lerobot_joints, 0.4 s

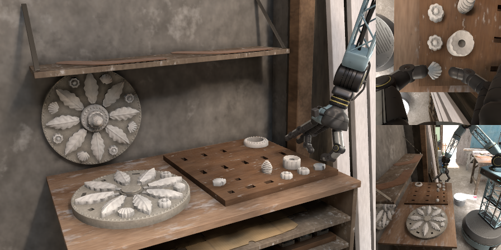R joints 59 46 11 114 30 28 -55, 505 -378 67, 25 28 -93, 89 -43 11, 39, tips 0 -33 158, 30 125 157, 0 30 160, -30 125 157. Torso joints 627. Base. Camera 36 867 541, 61 -75 -27, -78 -62 -5
{"j1.pos": 59.3, "j2.pos": 45.8, "j3.pos": 10.9, "j4.pos": 113.7, "j5.pos": 30.4, "j6.pos": 28.3, "j7.pos": -54.5, "grip.pos": 26, "thumb_x.pos": 0.0, "thumb_y.pos": -32.6, "thumb_z.pos": 158.2, "index_x.pos": 30.3, "index_y.pos": 124.6, "index_z.pos": 157.2, "middle_x.pos": 0.0, "middle_y.pos": 30.0, "middle_z.pos": 160.3, "ring_x.pos": -30.3, "ring_y.pos": 124.8, "ring_z.pos": 156.9, "t1.pos": 626.7, "forward.pos": 0.0, "left.pos": 0.0, "turn_left.pos": 0.0}

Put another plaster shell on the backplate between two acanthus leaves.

{"j1.pos": 60.0, "j2.pos": 47.1, "j3.pos": 10.5, "j4.pos": 112.9, "j5.pos": 30.5, "j6.pos": 28.4, "j7.pos": -54.5, "grip.pos": 26, "thumb_x.pos": 0.0, "thumb_y.pos": -32.5, "thumb_z.pos": 158.3, "index_x.pos": 30.3, "index_y.pos": 123.7, "index_z.pos": 158.1, "middle_x.pos": 0.0, "middle_y.pos": 30.4, "middle_z.pos": 160.2, "ring_x.pos": -30.3, "ring_y.pos": 124.9, "ring_z.pos": 157.2, "t1.pos": 626.7, "forward.pos": 0.1, "left.pos": 0.0, "turn_left.pos": 0.0}
